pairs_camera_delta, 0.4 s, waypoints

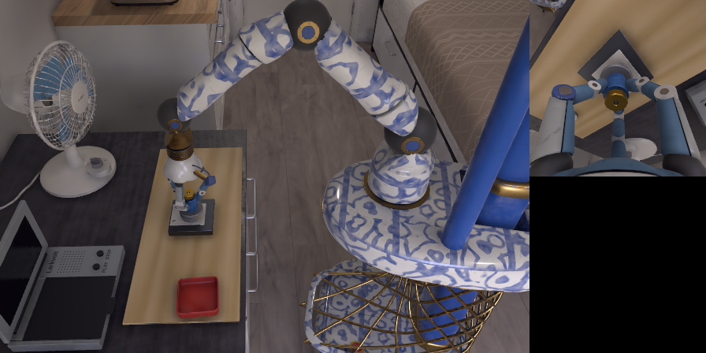R -189 55 1145, 0 73 68, -94 24 -26, 28, tips 0 -25 145, 19 9 145, -17 12 145. Base. Camera 911, -1 -73 -69

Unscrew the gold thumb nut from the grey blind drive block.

position x=+2 y=-1 z=+2 rotation rx=-0.1 ry=-37.2 rz=-35.0 grip=-15 thumb thumb_x=+0 thumb_y=+14 thumb_z=-6 index index_x=-7 index_y=-13 index_z=-6 middle middle_x=+4 middle_y=-11 middle_z=-4 | base forward=+0 left=+1 turn_left=+0.0
